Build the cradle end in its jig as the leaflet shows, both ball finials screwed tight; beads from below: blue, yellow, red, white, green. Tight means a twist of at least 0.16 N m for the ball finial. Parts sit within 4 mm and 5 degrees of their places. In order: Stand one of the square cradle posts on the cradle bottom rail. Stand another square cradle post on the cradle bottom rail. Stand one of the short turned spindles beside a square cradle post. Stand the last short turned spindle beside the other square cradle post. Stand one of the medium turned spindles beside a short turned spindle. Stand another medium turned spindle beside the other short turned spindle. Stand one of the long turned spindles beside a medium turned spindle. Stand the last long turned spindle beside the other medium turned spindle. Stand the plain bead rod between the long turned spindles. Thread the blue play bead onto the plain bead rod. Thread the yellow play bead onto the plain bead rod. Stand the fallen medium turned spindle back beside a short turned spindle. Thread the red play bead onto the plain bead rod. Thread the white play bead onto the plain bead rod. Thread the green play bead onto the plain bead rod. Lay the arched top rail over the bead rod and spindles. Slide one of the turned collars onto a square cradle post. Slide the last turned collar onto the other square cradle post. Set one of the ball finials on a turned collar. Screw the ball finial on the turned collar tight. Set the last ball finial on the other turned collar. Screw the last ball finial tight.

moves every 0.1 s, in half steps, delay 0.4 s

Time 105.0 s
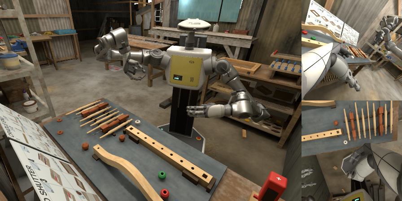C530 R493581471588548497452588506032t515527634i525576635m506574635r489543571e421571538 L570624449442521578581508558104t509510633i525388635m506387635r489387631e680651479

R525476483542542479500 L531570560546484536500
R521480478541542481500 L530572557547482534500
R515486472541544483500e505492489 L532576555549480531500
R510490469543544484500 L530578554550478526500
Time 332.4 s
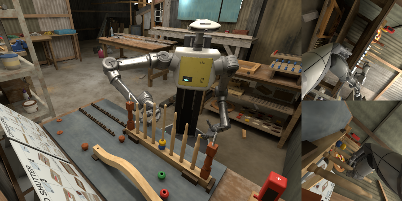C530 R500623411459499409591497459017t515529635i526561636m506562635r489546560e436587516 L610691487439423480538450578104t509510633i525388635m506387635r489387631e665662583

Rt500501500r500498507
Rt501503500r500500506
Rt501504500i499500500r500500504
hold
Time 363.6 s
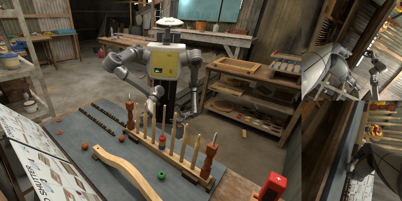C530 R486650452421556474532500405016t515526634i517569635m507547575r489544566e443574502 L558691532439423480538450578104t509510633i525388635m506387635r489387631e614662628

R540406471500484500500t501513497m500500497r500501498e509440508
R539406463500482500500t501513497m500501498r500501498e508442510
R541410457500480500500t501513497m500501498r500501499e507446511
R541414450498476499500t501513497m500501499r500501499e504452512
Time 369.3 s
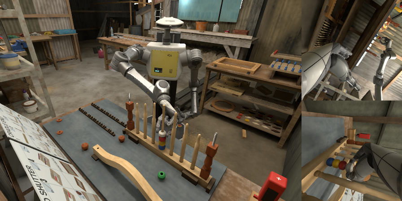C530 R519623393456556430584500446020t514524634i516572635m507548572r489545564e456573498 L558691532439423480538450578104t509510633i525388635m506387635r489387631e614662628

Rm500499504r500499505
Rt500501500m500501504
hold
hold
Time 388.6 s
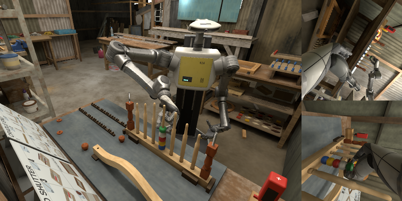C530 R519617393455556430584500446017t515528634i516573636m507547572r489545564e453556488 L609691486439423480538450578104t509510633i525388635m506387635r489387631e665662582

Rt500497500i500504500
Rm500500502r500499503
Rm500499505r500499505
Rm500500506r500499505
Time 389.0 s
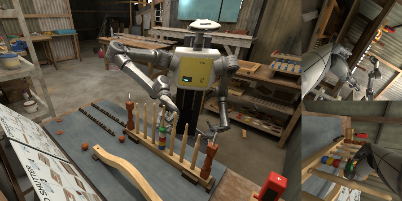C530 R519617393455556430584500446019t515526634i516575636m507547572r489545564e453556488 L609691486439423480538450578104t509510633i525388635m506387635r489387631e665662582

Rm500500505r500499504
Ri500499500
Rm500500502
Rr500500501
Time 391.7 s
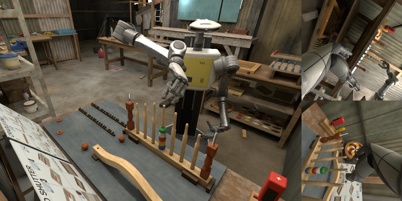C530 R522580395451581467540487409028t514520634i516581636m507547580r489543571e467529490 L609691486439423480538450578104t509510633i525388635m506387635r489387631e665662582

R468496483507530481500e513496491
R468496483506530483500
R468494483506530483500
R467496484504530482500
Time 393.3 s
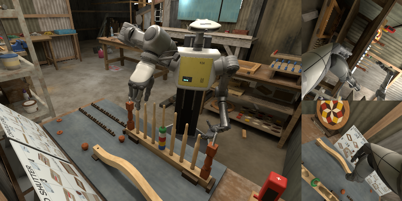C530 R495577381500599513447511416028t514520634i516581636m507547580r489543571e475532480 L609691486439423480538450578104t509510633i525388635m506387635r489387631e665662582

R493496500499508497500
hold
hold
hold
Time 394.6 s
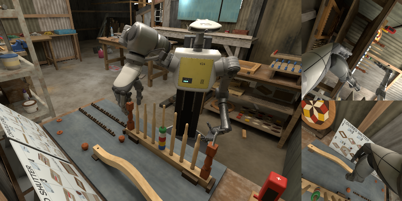C530 R487577366514598515435520427028t514520634i516581636m507547580r489543571e476534461 L607691474439423480538450578104t509510633i525388635m506387635r489387631e662662567

hold
hold
hold
hold
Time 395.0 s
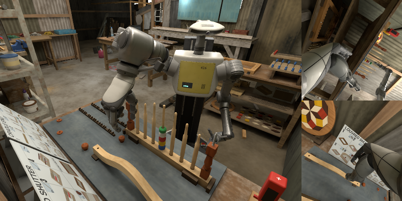C530 R484578351514598516435521427028t514520634i516581636m507547580r489543571e473534451 L604691460439423480538450577104t509510633i525388635m506387635r489387631e660662556

hold
hold
hold
hold
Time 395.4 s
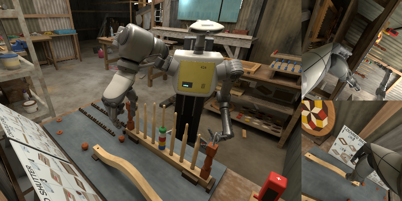C530 R485577353514598515435520427028t514520634i516581636m507547580r489543571e474534451 L604691461439423480538450578104t509510633i525388635m506387635r489387631e660662557

hold
hold
hold
hold
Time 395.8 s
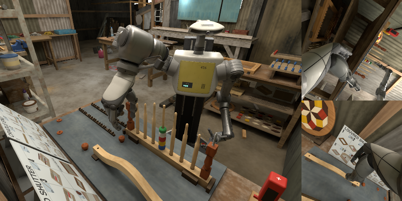C530 R485577352514598515435520427028t514520634i516581636m507547580r489543571e474534451 L604691461439423480538450578104t509510633i525388635m506387635r489387631e660662557

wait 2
Ri500501500
Rt499496501i501506501m499500506r500500501
Rt498487501i503516501m498506525r499498516
Rt496477500i505523500m498531547r498512543
Rt496476498i504522498m501556545r498545556
Rt497483497i503512498m503551526r499571539
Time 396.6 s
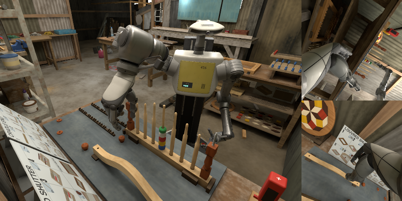C530 R485577352514598515435521427029t513520634i516582636m507547580r489543571e474534451 L604691461439423480538450578104t509510633i525388635m506387635r489387631e660662557

Rt499492498i503506499m500531506r501549515
Rm500516501r502522500
Rr501509498
Rr500507499
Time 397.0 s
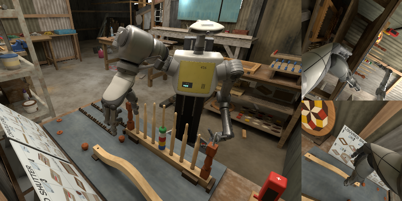C530 R485577352514598515435521427088t509495634i522609636m506588633r487570627e474534451 L604691461439423480538450578104t509510633i525388635m506387635r489387631e660662557

R501502503t501505501i500498501m500497500r500499499
R501516503t501509501i500495501m500492500r500492500
R501536503t502511501i500492501m500490500r500489500
R500568500t502510500i501491500m500489500r500490500
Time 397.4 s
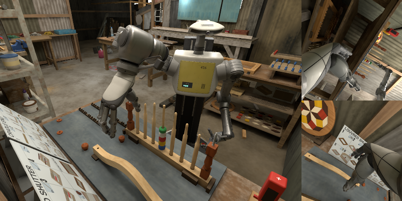C530 R485577352514598515435521427104t509490633i524612635m507612636r489611632e474534451 L604691461439423480538450578104t509510633i525388635m506387635r489387631e660662557

R498592499t502510500i501491499m500490500r500490500
R500606500t502510500i500491499m500489500r500490500e480540494
R499606502t502511500i500491500m500489500r500489500e484540492
R499600502t502511500i500490500m500489500r500489500e486540492
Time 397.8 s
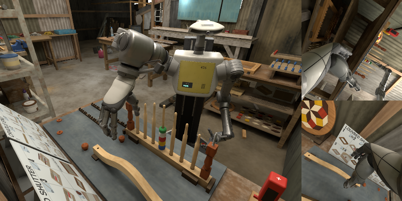C530 R485583352514598515435520427087t510500634i524605636m507603636r489602631e471538450 L604691461439423480538450578104t509510633i525388635m506387635r489387631e660662557

R500590500t501508500i500490500m500495500r500495500
R502564501t500502500i500495500m500495500r500496500
R501536503t500502500i500495500
R501514503t500501500i500498500m500498500r500498500
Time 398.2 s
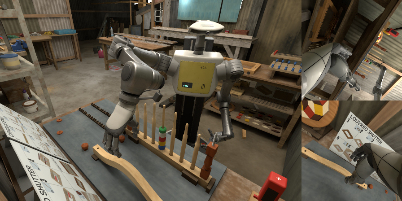C530 R484606352513598516435521427061t512513634i525592636m507589636r489589631e467546449 L604691461439423480538450578104t509510633i525388635m506387635r489387631e660662557

Rt500504500i500497500m500498500
Rt500499500i500499500m500499500
Rt500504500i500497500m500498500
Rt500499500i500499500m500501500
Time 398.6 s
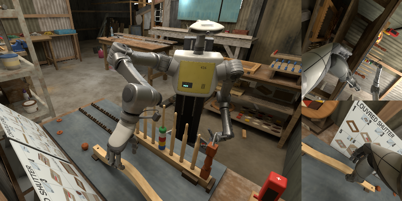C530 R484619352514598515435521427048t513519634i525584635m506582636r489583631e466551448 L604691461439423480538450578104t509510633i525388635m506387635r489387631e660662557

Rm500501500
Ri500501500
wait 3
R502506501
R502516501
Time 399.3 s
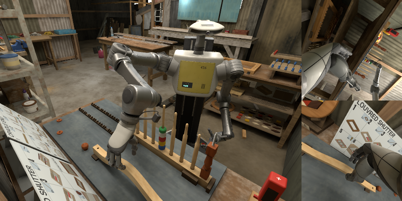C530 R484619352514598515435521427046t513519634i525582635m506582636r489583631e466551448 L604691461439423480538450578104t509510633i525388635m506387635r489387631e660662557

R502528501
R502536501
R502536501
R502534501
R503524502500498500500
R502516504
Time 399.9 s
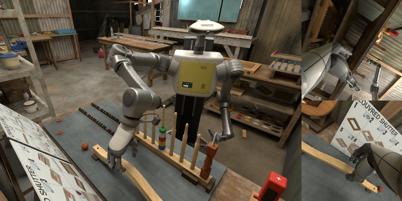C530 R484624351514598515435521427046t513519634i525582635m506582636r489583631e465554447 L604691461439423480538450578104t509510633i525388635m506387635r489387631e660662557

R501508503
hold
hold
Rt500502500i500498500m500498500r500498500
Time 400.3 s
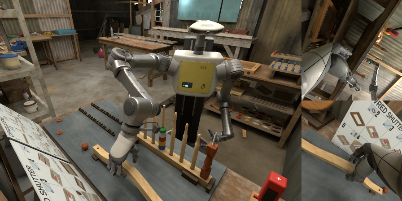C530 R485631351514598516436521426046t513519634i525582635m506582636r489583631e465557446 L604691461439423480538450578104t509510633i525388635m506387635r489387631e660662557

Rt501505500i500495500m500494500r500495500
Ri500495500r500495500
Rt501504500i500495500m500494500r500495500
Rt501504500i500495500m500494500r500495500
Ri500495500m500494500r500495500
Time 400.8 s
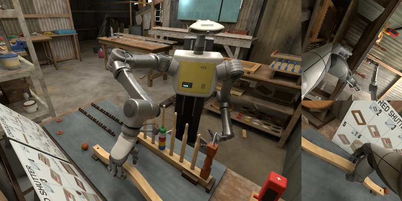C530 R485632351514598516436521426044t514520634i525581635m506581636r489582631e465558446 L604691461439423480538450578104t509510633i525388635m506387635r489387631e660662557

Rt501504500i500495500m500494500r500495500
Rt501504500i500495500m500500499r500495500
Rt500499500i500495500r500495500
Rt500506499i500496499m500496499r500494500
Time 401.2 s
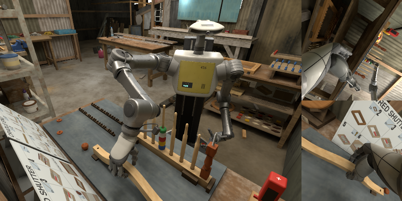C530 R485632351514598516436521426031t515526634i525574636m506573636r489575631e465558446 L604691461439423480538450578104t509510633i525388635m506387635r489387631e660662557

Rt502521494i499489496m500491498
Rt504535487i498483493m500488496r500496499
R502496501t504538485i497481493m499489496r500494498
R502492501t504538485i497481493m499488496
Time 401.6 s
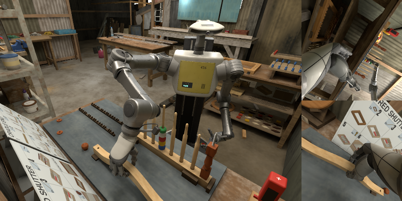C530 R485632351514598516436521426028t515526634i525569636m506571635r489569631e465558446 L604691461439423480538450578104t509510633i525388635m506387635r489387631e660662557

R501484503t504537485e506488499
R501470503t504536485i498479492m500488495r500493498
R506456506t504536485
R514440516t504536485
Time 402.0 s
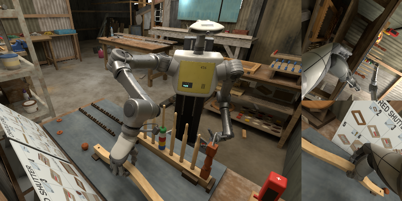C530 R485632351513598516436521426023t515529634i525568635m506569635r489568632e465558446 L604691461439423480538450578104t509510633i525388635m506387635r489387631e660662557

R522430528t504536485r500493497
R534422540t504536485
R541416547t504536485e498446525
R544412551t503536485e502444527
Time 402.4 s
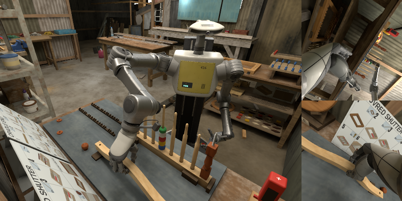C530 R485625352514598515436521426023t515530634i525569635m507569636r489568632e465552448 L604691461439423480538450578104t509510633i525388635m506387635r489387631e660662557

R545410552t503536485r500494498e502448527
R545412552t503536485e505450527
R544412551t503536485m499487494e508452524
R545412552t503536485e510454525
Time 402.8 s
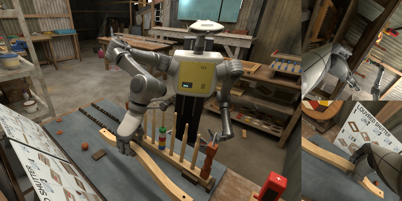C530 R493608361513598515436520426023t515530634i525569635m507569636r489567632e464541454 L604691461439423480538450578104t509510633i525388635m506387635r489387631e660662557

R545412552t503536485e514454523
R545412552t503536485e514456523
R544414551t503536485e517458522
R541420547t503536485e518460521
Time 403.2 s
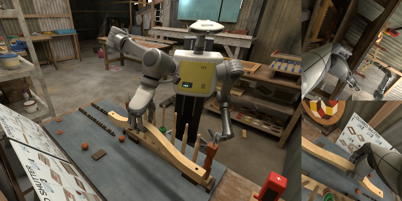C530 R502590372513598515435520426023t515530634i525569635m506568636r489568632e464530461 L604691461439423480538450578104t509510633i525388635m506387635r489387631e660662557

R540434546t503536485e518466516
R535458538t503536485e513476513
R526480530t503536485i497480492
R518494521t503536485
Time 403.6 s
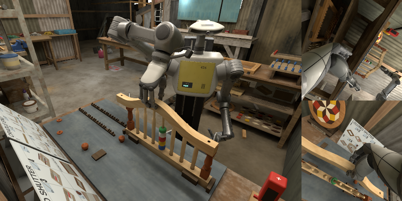C530 R512572382513598515436520426023t515530634i525569635m506568635r489567632e467521466 L604691461439423480538450578104t509510633i525388635m506387635r489387631e660662557

R510496514t503536485
Rt502535486r500494498
Rt502535486i499479492
R501498503t502535486
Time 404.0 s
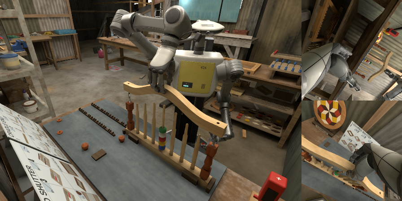C530 R518565390513598515436520426023t515530634i524569635m506568635r489567632e469517469 L604691461439423480538450578104t509510633i525388635m506387635r489387631e660662557

Rt502535486
Rt502536485
Rt502536485
Rt502535486
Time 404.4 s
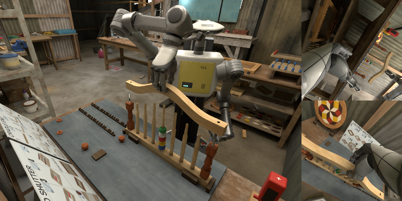C530 R519565391514598516436521426023t515530634i525569635m506568635r488567632e469517469 L604691461439423480538450578104t509510633i525388635m506387635r489387631e660662557

Rt502535486
Rt502535486m500487494
Rt502535486
Rt502535486
R501498503498498503500t501535486
R501500503497496505500t501535486
R501500503495496504500t501535486r501493497
R501500503496498502500t501535486
R501498503498498503500t501535486
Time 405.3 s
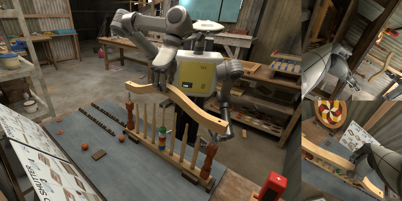C530 R519565391513598515436520426023t515530634i525569635m506568635r488567632e469517469 L604691461439423480538450578104t509510633i525388635m506387635r489387631e660662557

Rt501535486r500494498
Rt501535486
Rt501535486
Rt501535486
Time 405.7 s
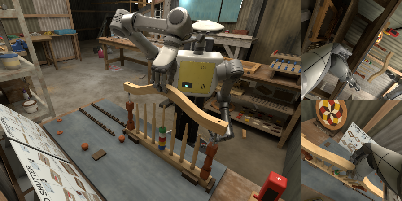C530 R519566391510599513437516424023t515530634i525569635m506568635r489567631e468517469 L604691461439423480538450578104t509510633i525388635m506387635r489387631e660662557

Rt501535486
Rt501535486
Rt501535486
Rt501535486
Rt501535486
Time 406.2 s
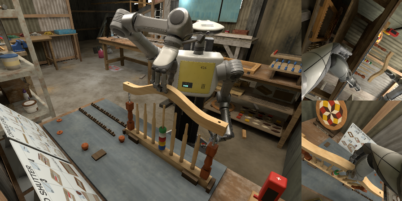C530 R519566391509599513437516424023t515530634i525569635m506568635r489567631e468517469 L604691461439423480538450578104t509510633i525388635m506387635r489387631e660662557

Rt501535486
R502500501t501535486
R502502501498500499500t501535486
R501504503t501535486
R501504503t501535486
R501504503t501535486
R501506503t501535486
R501506503t501535486
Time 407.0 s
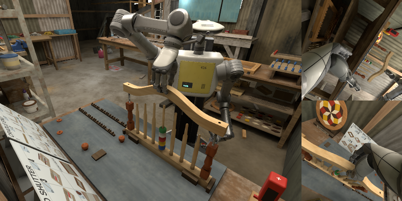C530 R519567391510599512437516424023t515530634i525569635m506568635r489567631e468518469 L604691461439423480538450578104t509510633i525388635m506387635r489387631e660662557

R501508503t501535486
R501508503t501535486
R499508502t501535486
R499508502t501535486
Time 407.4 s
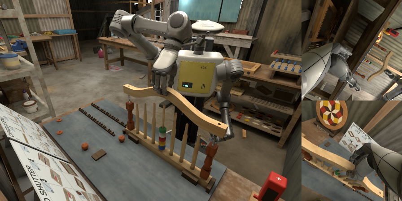C530 R519569391510599512437516424023t515530634i525569635m506568635r489567631e468518469 L604691461439423480538450578104t509510633i525388635m506387635r489387631e660662557

R501508503t501535486
R502506501t500535486m500486493
R502506501t500535486
R502506504t500535486
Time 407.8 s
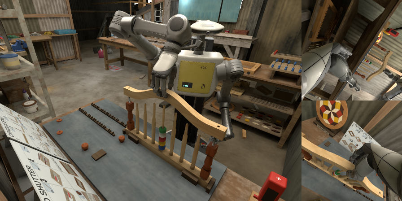C530 R519571391510599512437516424023t515530634i525569635m506568635r489567631e467519469 L604691461439423480538450578104t509510633i525388635m506387635r489387631e660662557

R501508503t500535486
R501508503t500535486i497480493
R501508503t500535486
R501506503t500535486
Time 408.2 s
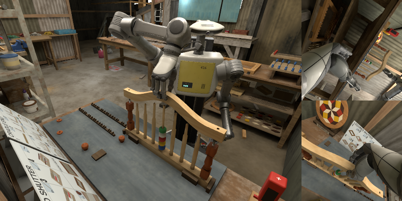C530 R519573391510599512437516424023t515530634i525569635m507568635r489567631e467520468 L604691461439423480538450578104t509510633i525388635m506387635r489387631e660662557

R502506501t500535486
R502508501t500535486
R501508503t500535486
R501506503t500535486
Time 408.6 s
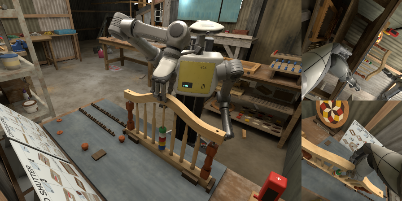C530 R519576391510599512437516424023t515530634i525569636m507568635r489567631e466521468 L604691461439423480538450578104t509510633i525388635m506387635r489387631e660662557

R501506503t500535486
R501508503t500535486e503498499
R502508501t500535486
R502506501t500535486
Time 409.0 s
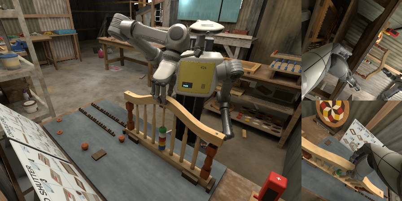C530 R519578391510599512437516424023t515530634i525569636m507568635r489567631e466522467 L604691461439423480538450578104t509510633i525388635m506387635r489387631e660662557

R501506503t500535486
R501506503t500535486
R501504503t500535486
Rt500535486
